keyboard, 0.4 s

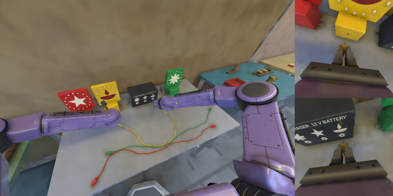R 67 554 527, -25 69 68, 94 0 35, 13. L -237 552 396, -30 75 60, 90 0 45, 13. Base. Head -9 44. Camera 1411, 0 70 72, 100 0 0

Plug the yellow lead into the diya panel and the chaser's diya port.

R> a2 f3 w6 x13 L> a3 f5 w12 e2 x13
